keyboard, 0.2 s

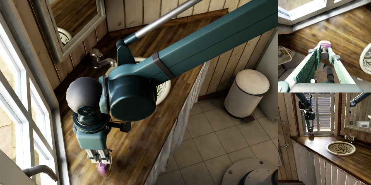R -119 741 326, 0 100 0, 4 0 100, 28. Camera 879, 0 79 61, 100 0 0

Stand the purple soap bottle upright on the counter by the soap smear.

> x6
